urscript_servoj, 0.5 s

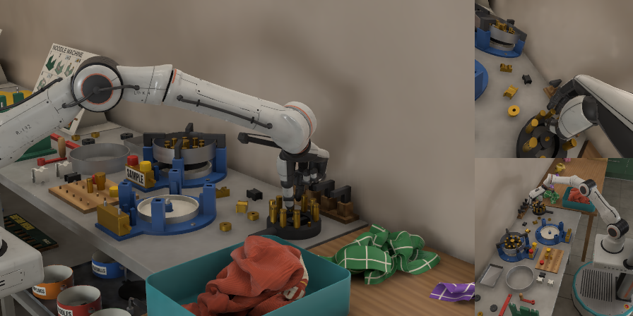R joints 36 53 57 29 73 -107, 758 -301 865, 9 14 -99, 86 49 15, 21, tips 21 46 177, 34 88 178, 9 88 178, -14 58 90, -31 57 81. Torso joints 436. Base. Camera -455 -1437 1513, 64 70 -31, 74 -68 -1
servoj([0.6348, 0.9287, 0.9933, 0.5115, 1.2822, -1.8617])
rq_move(216)
set_thumb([0.021, 0.046, 0.177])
set_index([0.034, 0.088, 0.178])
set_middle([0.009, 0.088, 0.178])
set_ring([-0.014, 0.058, 0.090])
set_little([-0.031, 0.057, 0.081])
set_torso([0.436])
set_base([0.000, 0.000, 0.0000])

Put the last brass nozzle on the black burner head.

servoj([0.5834, 0.6380, 1.3565, 0.6190, 1.0184, -1.6726])
rq_move(209)
set_thumb([0.021, 0.044, 0.177])
set_index([0.034, 0.090, 0.178])
set_middle([0.009, 0.090, 0.178])
set_ring([-0.014, 0.057, 0.094])
set_little([-0.030, 0.055, 0.085])
set_base([0.000, 0.000, -0.0001])
